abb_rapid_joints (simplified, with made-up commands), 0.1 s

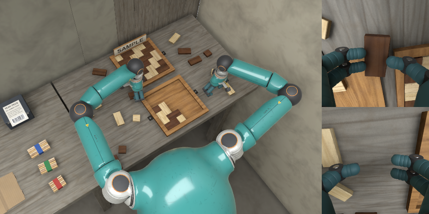R joints 111 105 -78 119 103 -83 -61, 432 -369 42, 0 0 -100, -19 98 0, 44, tips 0 -31 130, 12 30 131, -12 30 131. L joints 123 40 -76 83 -83 92 71, 542 8 52, 1 1 -100, 100 0 1, 28, tips 0 24 130, 12 -21 131, -12 -21 131. Torso joints 344. Base. Camera -216 254 1423, 42 -22 -88, -37 -93 5
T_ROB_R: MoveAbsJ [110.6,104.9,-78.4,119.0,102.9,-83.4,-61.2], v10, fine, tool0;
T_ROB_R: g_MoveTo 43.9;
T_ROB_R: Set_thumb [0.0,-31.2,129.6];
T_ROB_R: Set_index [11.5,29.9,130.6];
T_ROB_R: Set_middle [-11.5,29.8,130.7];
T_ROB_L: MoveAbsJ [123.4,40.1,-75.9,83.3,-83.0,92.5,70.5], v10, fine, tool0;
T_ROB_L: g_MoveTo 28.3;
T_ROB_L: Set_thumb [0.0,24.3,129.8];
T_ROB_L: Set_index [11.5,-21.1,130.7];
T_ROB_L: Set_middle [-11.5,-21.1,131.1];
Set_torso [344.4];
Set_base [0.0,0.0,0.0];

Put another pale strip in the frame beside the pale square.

T_ROB_R: MoveAbsJ [110.3,109.3,-80.9,114.8,103.5,-82.5,-69.8], v300, fine, tool0;
T_ROB_R: g_MoveTo 44.3;
T_ROB_R: Set_thumb [0.0,-31.4,129.6];
T_ROB_R: Set_index [11.5,30.0,130.5];
T_ROB_R: Set_middle [-11.5,29.9,130.6];
T_ROB_L: MoveAbsJ [124.6,34.8,-75.7,84.0,-82.4,92.3,82.1], v400, fine, tool0;
T_ROB_L: g_MoveTo 13.7;
T_ROB_L: Set_thumb [0.0,19.2,127.4];
T_ROB_L: Set_index [11.5,-17.1,129.2];
T_ROB_L: Set_middle [-11.5,-16.6,129.4];
